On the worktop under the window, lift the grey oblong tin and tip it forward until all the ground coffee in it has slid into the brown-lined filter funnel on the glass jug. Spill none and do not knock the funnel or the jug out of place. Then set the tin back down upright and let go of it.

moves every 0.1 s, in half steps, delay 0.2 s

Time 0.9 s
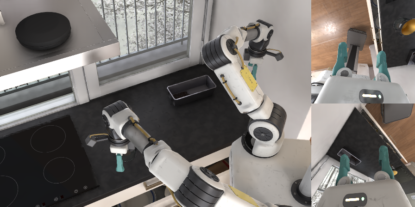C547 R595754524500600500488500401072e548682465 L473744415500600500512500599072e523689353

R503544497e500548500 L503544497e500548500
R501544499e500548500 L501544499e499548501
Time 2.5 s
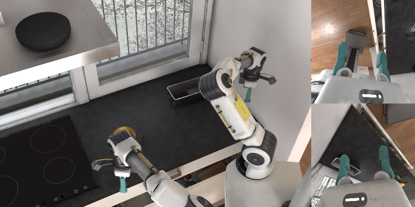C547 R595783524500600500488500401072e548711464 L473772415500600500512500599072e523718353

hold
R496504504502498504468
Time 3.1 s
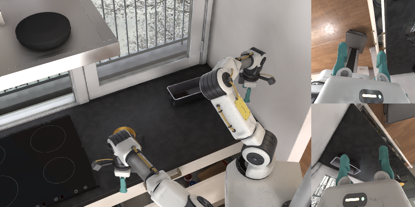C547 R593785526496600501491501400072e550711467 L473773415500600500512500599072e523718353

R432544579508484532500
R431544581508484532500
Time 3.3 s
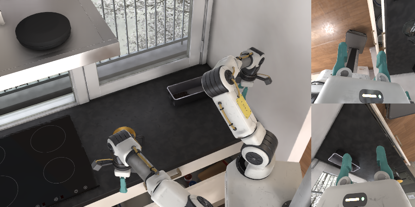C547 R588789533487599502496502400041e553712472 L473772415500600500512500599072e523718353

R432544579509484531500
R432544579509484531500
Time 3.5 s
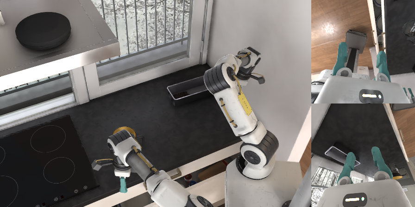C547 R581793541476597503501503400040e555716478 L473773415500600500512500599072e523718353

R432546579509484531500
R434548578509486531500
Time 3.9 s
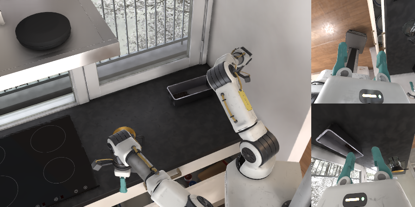C547 R568802557457590504511509401040e560727490 L473773415500600500512500599072e523718353

R442552558509484534500
R457546539509488528500
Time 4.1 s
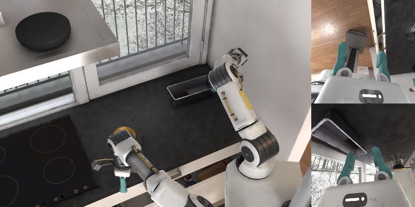C547 R561807564448585503515513402040e564735496 L473773415500600500512500599072e523718353

R471538522508490521500
R483526509506494514500
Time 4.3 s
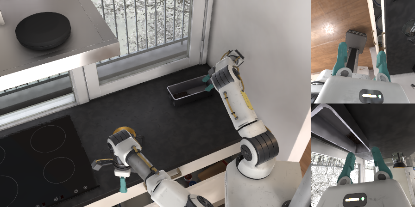C547 R556813570439579502519517403040e567742500 L473773415500600500512500599072e523718353

hold
hold
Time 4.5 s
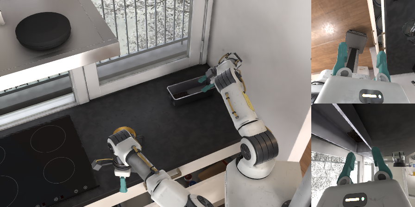C547 R553816572434575501521520404040e569746501 L473773415500600500512500599072e523718353

hold
hold
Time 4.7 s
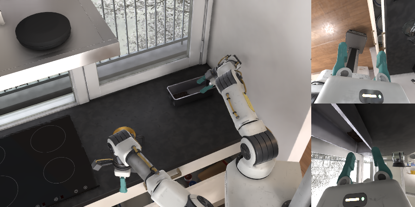C547 R552817572433574501521521404040e569746501 L473773415500600500512500599072e523718353

hold
R503498497
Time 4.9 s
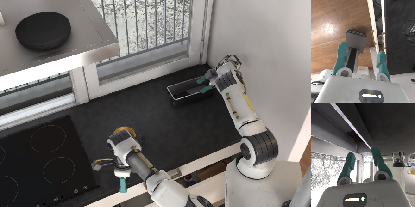C547 R552817572433574502521521404040e569746501 L473773415500600500512500599072e523718353

R504496496
hold
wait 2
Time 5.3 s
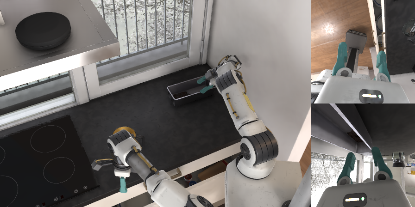C547 R553817572433574502521521404040e569746501 L473773415500600500512500599072e523718353

R500508497
R497522497
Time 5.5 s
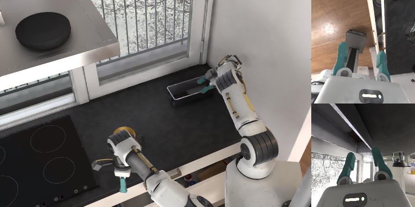C547 R553817572433574502521521404040e569746501 L473773415500600500512500599072e523718353

R493538496
R491546497
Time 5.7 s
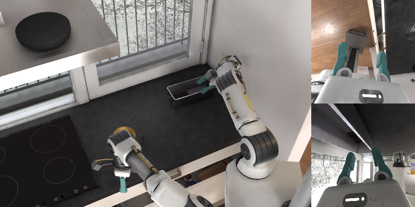C547 R552819571433574502521521404040e569747502 L473773415500600500512500599072e523718353

R490550496
R491548497
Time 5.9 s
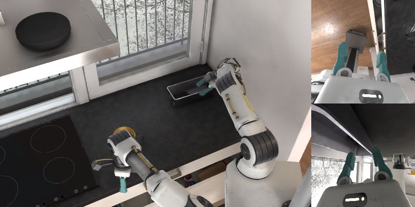C547 R551824571433574501521521404040e569750502 L473773415500600500512500599072e523718353

R494536497
R496524499
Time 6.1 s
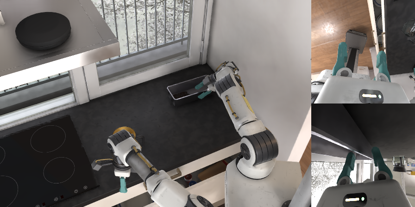C547 R550829571433574501521521404040e569753503 L473773415500600500512500599072e523718353

R499512499
hold
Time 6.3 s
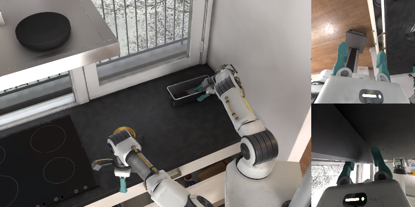C547 R550832571433574501521521404040e570756503 L473773415500600500512500599072e523718353

hold
hold
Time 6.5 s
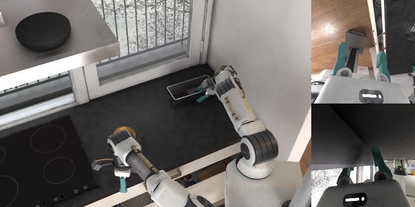C547 R550833571433574502521521404040e570756503 L473773415500600500512500599072e523718353

R500496497500500500460
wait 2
R503498497
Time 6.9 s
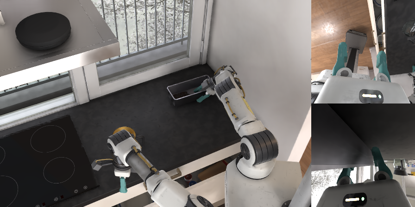C547 R549833571433574502521521404040e570756503 L473773415500600500512500599072e523718353

hold
hold
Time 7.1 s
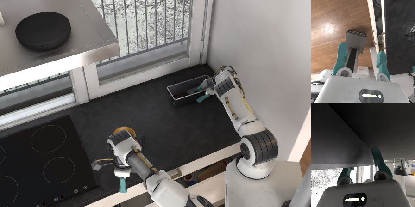C547 R549833571433574502521521404034e570756503 L473773415500600500512500599072e523718353

hold
hold
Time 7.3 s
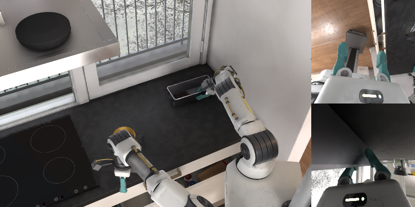C547 R549833571433574501521521404002e570756503 L473773415500600500512500599072e523718353

R501488499
R500474497
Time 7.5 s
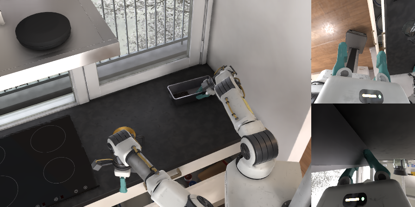C547 R550833571433574501521521404002e570756503 L473773415500600500512500599072e523718353

R494450497501496501500
R487428496501492501500
